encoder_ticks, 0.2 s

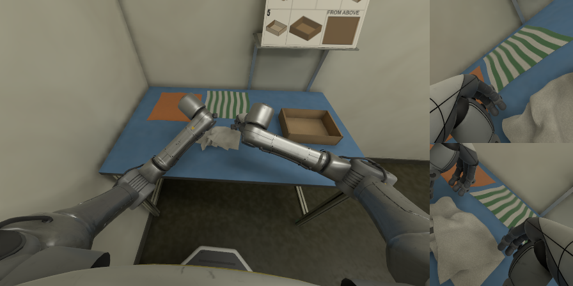R joints 46 34 -58 108 25 -78 61, 655 -68 865, 1 0 -100, 98 21 2, 70, tips 12 8 134, 25 94 135, 6 94 135, -11 94 132. L joints 35 14 -30 96 6 -88 41, 700 119 857, 0 0 -100, -100 -2 0, 57, tips 13 -14 134, 25 -87 135, 6 -86 135, -12 -87 131. Torso joints 721. Base. Head 5 50. Camera 133 6 1415, 64 6 -77, 9 -100 0
2575,2434,1391,3275,2329,1155,2739,70,12,8,134,25,94,135,6,94,135,-11,94,132,2447,2205,1711,3138,2121,1044,2512,57,13,-14,134,25,-87,135,6,-86,135,-12,-87,131,721,0,0,2048,2104,2616

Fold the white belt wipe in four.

2575,2434,1391,3275,2329,1155,2739,70,12,8,134,25,94,135,6,94,135,-11,95,132,2464,2204,1713,3106,2128,1062,2506,56,13,-14,134,25,-86,136,6,-86,135,-12,-87,131,721,0,0,2048,2104,2616
